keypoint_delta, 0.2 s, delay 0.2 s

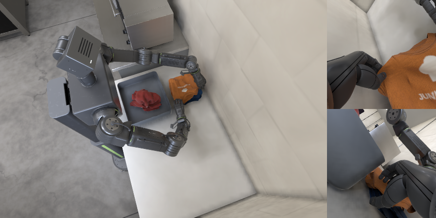R 36 1170 536, 1 70 72, -27 -69 67, 44, tips 12 11 105, 18 68 105, 3 68 105, -10 68 102, -24 70 92. L 187 1097 644, 13 97 20, -52 -10 85, 0, tips 17 -45 98, 17 -56 106, 4 -49 105, -11 -46 102, -23 -48 92. Base. Camera 1208, -5 92 40, 100 5 0

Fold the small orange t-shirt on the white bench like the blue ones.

R494500528502503498498497504t499500500i500500500m500500500l500500500 Lt503473478i499530486m500512493r500499500l500500500 B500500500
